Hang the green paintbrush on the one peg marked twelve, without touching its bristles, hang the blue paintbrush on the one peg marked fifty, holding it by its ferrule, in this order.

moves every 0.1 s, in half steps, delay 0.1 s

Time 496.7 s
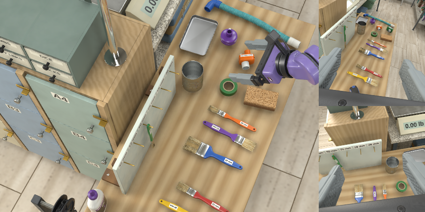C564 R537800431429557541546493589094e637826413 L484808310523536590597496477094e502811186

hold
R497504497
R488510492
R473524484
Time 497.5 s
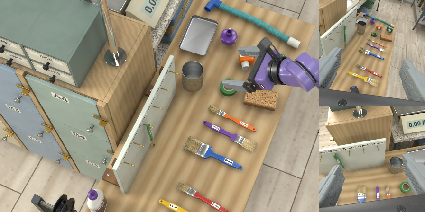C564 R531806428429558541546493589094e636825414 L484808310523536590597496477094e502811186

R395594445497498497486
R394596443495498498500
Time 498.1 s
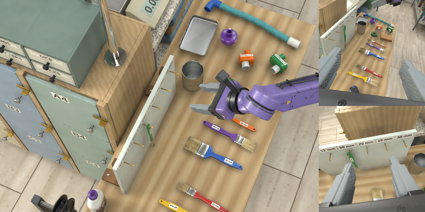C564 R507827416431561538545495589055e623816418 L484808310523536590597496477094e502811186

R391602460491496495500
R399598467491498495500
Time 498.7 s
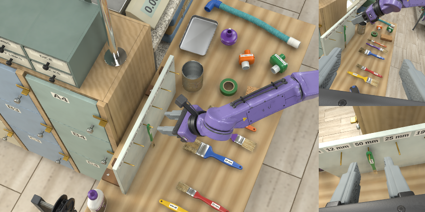C564 R484849409433567532543499590040e600810419 L484808310523536590597496477094e502811186

R484516503e485512500
hold
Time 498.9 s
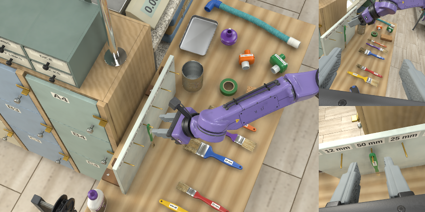C564 R481852409433568531542500591040e597810419 L484808310523536590597496477094e502811186

hold
hold
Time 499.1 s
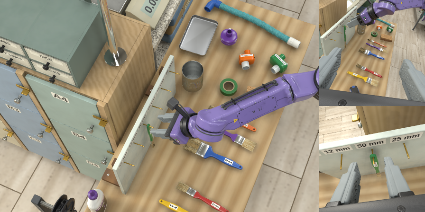C564 R480853409433568531542500591040e596811419 L484808310523536590597496477094e502811186

hold
R499506503
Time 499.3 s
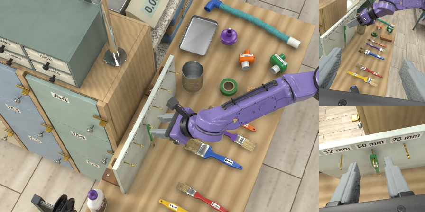C564 R480853409433568531542500591040e596811419 L484808310523536590597496477094e502811186

R495518504
R488538508
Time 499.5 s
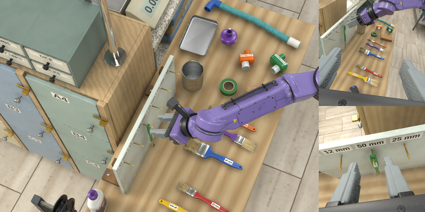C564 R480853409433568531542500591040e596811419 L484808310523536590597496477094e502811186

R480556509
R475570512
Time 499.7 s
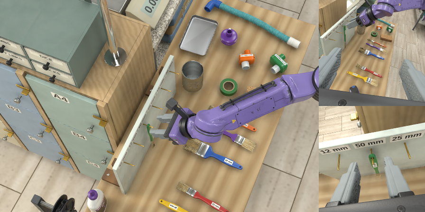C564 R479856410433568531542500591040e595812419 L484808310523536590597496477094e502811186

R472576515
R474570514
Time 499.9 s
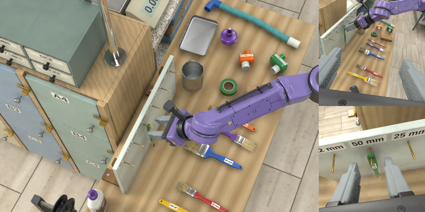C564 R477862411433568531542500591040e593813419 L484808310523536590597496477094e502811186

R475560514
R480544509
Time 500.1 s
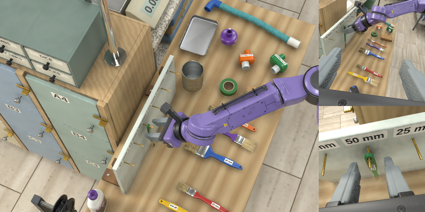C564 R474868412433568531542500591040e591815419 L484808310523536590597496477094e502811186

R485532507
R491518504
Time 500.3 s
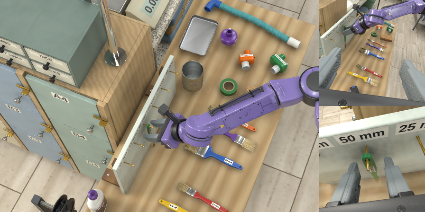C564 R473871413433568531542500591040e589816419 L484808310523536590597496477094e502811186

hold
hold
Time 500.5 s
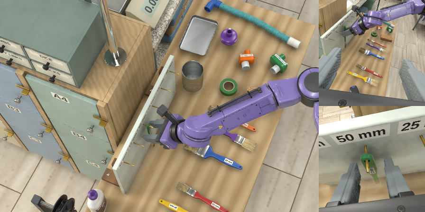C564 R472873413433568531542500591040e588817418 L484808310523536590597496477094e502811186

R500500500500500500460
R500500500
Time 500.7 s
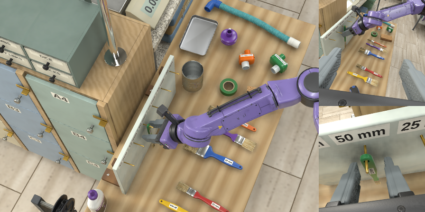C564 R472873414433568531542500591040e588817418 L484808310523536590597496477094e502811186

hold
hold
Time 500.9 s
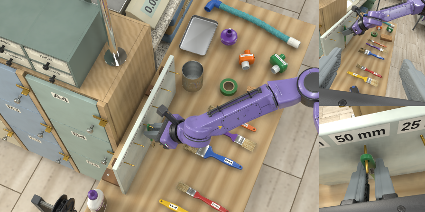C564 R472873414433568531542500591014e588817418 L484808310523536590597496477094e502811186

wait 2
R505498497
R513496494
R522494490
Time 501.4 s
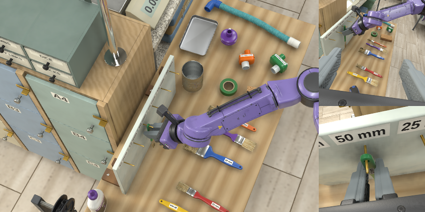C564 R472873413433568531542500591014e588817418 L484808310523536590597496477094e502811186

R529494487
R532494479
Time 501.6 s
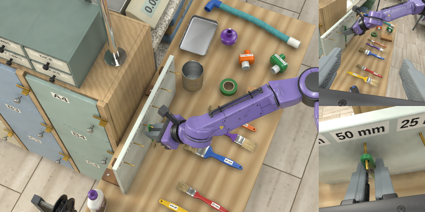C564 R473872413433568531542500591014e589817419 L484808310523536590597496477094e502811186

R530494470
R517494450
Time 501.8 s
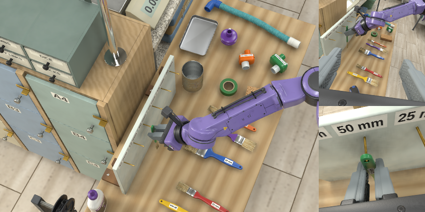C564 R476872411433568531542500591014e591817419 L484808310523536590597496477094e502811186

R499496430
R479498422
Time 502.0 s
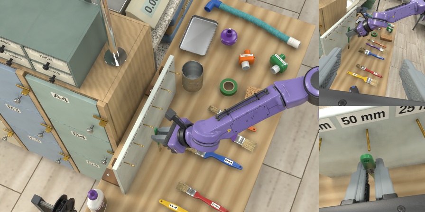C564 R478872409433568531542500591014e592816419 L484808310523536590597496477094e502811186

R466500426
R462500447
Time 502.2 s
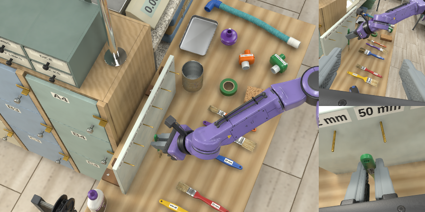C564 R477871403433568531542500591014e589816418 L484808310523536590597496477094e502811186

R468502469
R480502485
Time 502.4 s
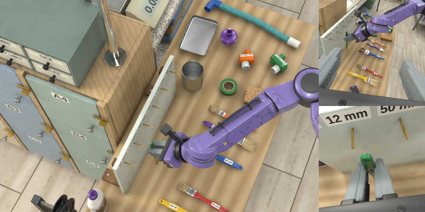C564 R474871397433568531542500591014e584815417 L484808310523536590597496477094e502811186

hold
hold
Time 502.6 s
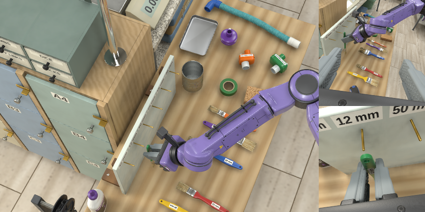C564 R472872396433568531542500591014e581815416 L484808310523536590597496477094e502811186

hold
hold
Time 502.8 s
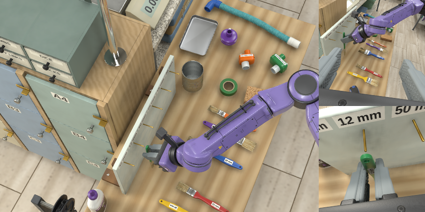C564 R471872396433568531542500591014e581815416 L484808310523536590597496477094e502811186

R495500503
R489502505
R484502508
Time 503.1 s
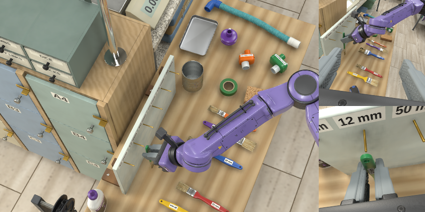C564 R471872396433568531542500591014e581815416 L484808310523536590597496477094e502811186

R482504508
R480504509
